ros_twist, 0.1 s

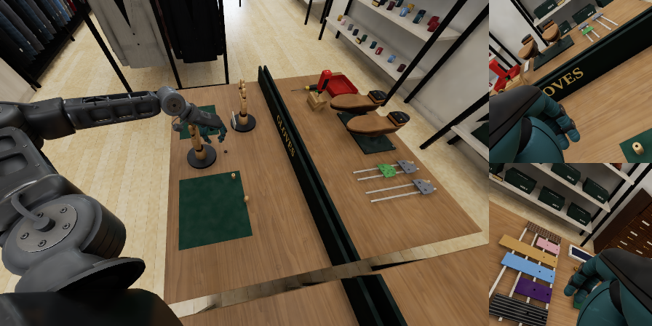R 422 -458 1103, 0 1 -100, 76 -65 0, 56, tips 15 11 124, 24 82 125, 6 82 125, -10 41 66. L 395 510 957, 0 0 -100, -94 34 0, 27, tips 15 -26 124, 24 -68 126, 6 -68 125, -10 -40 66. Base. Head 53 56. Camera 203 57 1501, 33 45 -83, 80 -60 0

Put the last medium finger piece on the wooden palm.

right_twist: {linear: {x: 0.000, y: 0.000, z: 0.000}, angular: {x: 0.00, y: 0.00, z: 0.00}}
right_gripper: {position: 0.056}
right_thumb: {thumb_x: 0.000, thumb_y: 0.000, thumb_z: 0.000}
right_index: {index_x: 0.000, index_y: 0.000, index_z: 0.000}
right_middle: {middle_x: 0.000, middle_y: 0.000, middle_z: 0.000}
right_ring: {ring_x: 0.000, ring_y: 0.000, ring_z: 0.000}
left_twist: {linear: {x: 0.029, y: -0.146, z: -0.191}, angular: {x: 0.01, y: 0.00, z: 0.42}}
left_gripper: {position: 0.027}
left_thumb: {thumb_x: 0.000, thumb_y: 0.000, thumb_z: 0.000}
left_index: {index_x: 0.000, index_y: 0.000, index_z: 0.000}
left_middle: {middle_x: 0.000, middle_y: 0.000, middle_z: 0.000}
left_ring: {ring_x: 0.000, ring_y: 0.000, ring_z: 0.000}
cmd_vel: {linear: {x: 0.000, y: 0.000}, angular: {z: 0.00}}
head: {pan: 0.00, tilt: 0.00}
